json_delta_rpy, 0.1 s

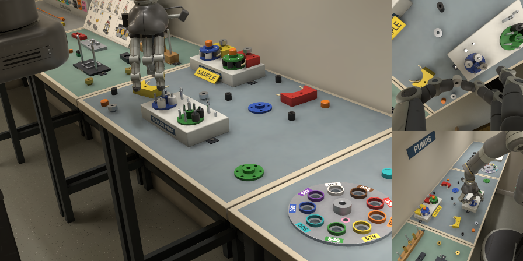R 441 127 118, 0 0 -100, -63 -77 -1, 13, tips 0 -20 158, 30 95 176, 0 16 160, -30 95 176. Base. Camera -175 -1113 602, 45 78 -44, 84 -54 -10

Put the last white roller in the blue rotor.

{"arm": {"position": {"x": -8.6, "y": -11.3, "z": -1.4}, "rotation": {"roll": -0.2, "pitch": 0.0, "yaw": -2.1}, "grip": 0.00}}
